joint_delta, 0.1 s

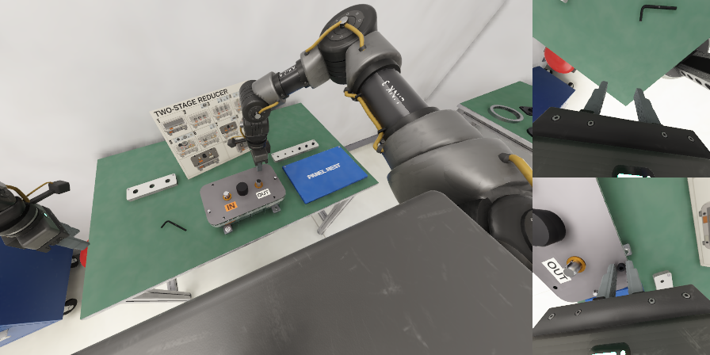R joints 101 16 -127 95 -56 8 -96, 537 -168 109, 0 -1 -100, 99 -10 0, 18. L joints 114 56 -123 122 -72 5 95, 430 380 192, 0 -1 -100, -85 -53 0, 48. Torso joints 801. Base. Camera 117 -27 666, 53 -22 -82, -38 -92 0

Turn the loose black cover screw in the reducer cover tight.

R508497486505515502209500 L501500500500500501500500
